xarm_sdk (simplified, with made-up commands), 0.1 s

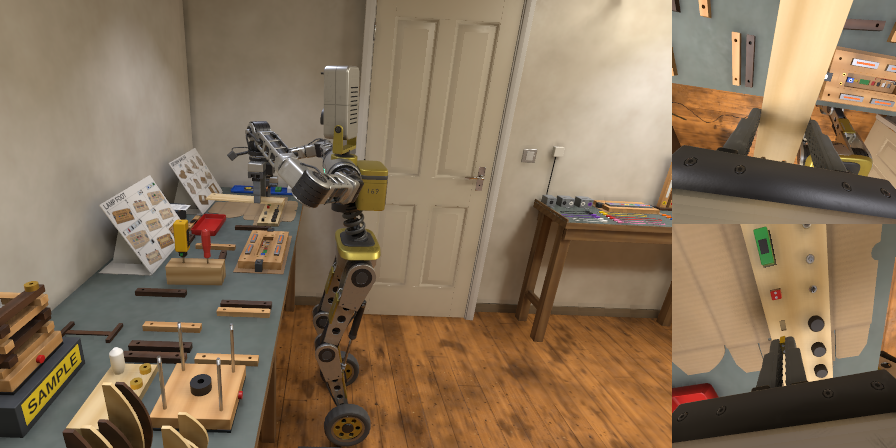R 371 -507 89, 1 0 -100, -100 4 -1, 6. L 340 270 341, 0 1 -100, -15 -99 -1, 57. Base. Camera 228 1566 742, -10 -93 -35, -99 9 5
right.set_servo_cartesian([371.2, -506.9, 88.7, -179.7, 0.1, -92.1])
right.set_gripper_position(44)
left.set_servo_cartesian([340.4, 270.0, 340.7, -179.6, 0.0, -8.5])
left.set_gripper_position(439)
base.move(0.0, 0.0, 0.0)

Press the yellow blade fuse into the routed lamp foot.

right.set_servo_cartesian([370.1, -467.4, 108.3, -179.9, 0.0, -76.9])
right.set_gripper_position(0)
left.set_servo_cartesian([340.3, 270.2, 340.8, -179.7, -0.1, -8.5])
left.set_gripper_position(359)
base.move(-0.1, 0.0, 0.0)
